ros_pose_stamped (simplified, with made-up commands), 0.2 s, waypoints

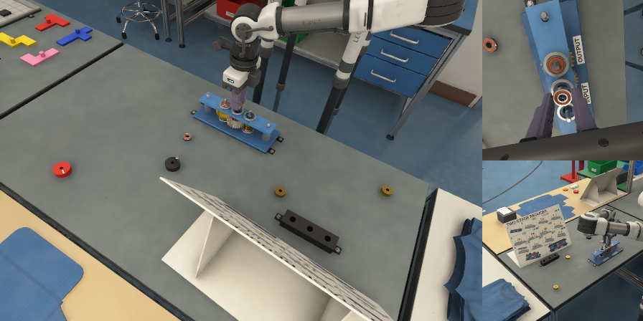R 561 -24 99, 0 -1 -100, -100 -2 0, 25. Base. Camera 1132 273 662, -56 -26 -79, -52 85 9
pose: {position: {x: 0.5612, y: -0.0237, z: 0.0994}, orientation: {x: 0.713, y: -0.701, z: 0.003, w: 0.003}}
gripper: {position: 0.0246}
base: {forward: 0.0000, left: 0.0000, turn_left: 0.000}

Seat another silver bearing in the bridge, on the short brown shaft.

pose: {position: {x: 0.5607, y: -0.0239, z: 0.0952}, orientation: {x: 0.710, y: -0.704, z: 0.005, w: 0.002}}
gripper: {position: 0.0000}
base: {forward: 0.0005, left: 0.0000, turn_left: 0.000}
